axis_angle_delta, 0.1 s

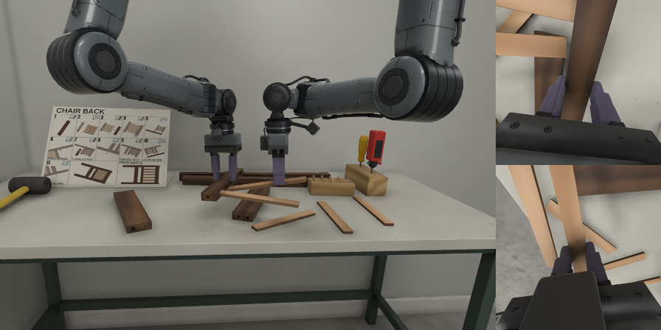R 215 -25 126, -1 -8 -100, 99 11 -2, 25. L 250 137 106, 0 -7 -100, 0 100 -7, 39. Base. Camera -519 -120 349, 94 23 -25, 25 -97 4

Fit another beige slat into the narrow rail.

right position: 0.0 0.4 0.1; rotation: 0.89 -0.07 -0.44 0.1; gripper: 0.0
left position: 0.0 0.0 0.1; rotation: -0.87 0.49 -0.08 0.1; gripper: 0.0
base: 0.0 0.0 0.0
